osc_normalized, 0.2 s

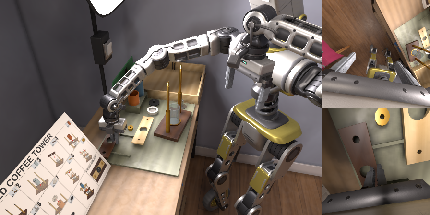R 570 -299 829, -1 1 -100, -74 67 1, 7. L 312 138 1247, 0 0 -100, 0 -100 0, 110. Base. Camera 816 555 1664, -40 -69 -60, -87 50 -1

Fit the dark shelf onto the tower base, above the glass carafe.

[0.000, -0.001, 0.074, 0.000, 0.000, 0.000, 1.00, 0.000, 0.000, 0.000, 0.000, 0.000, 0.000, -1.00, 0.000, 0.000, 0.000]
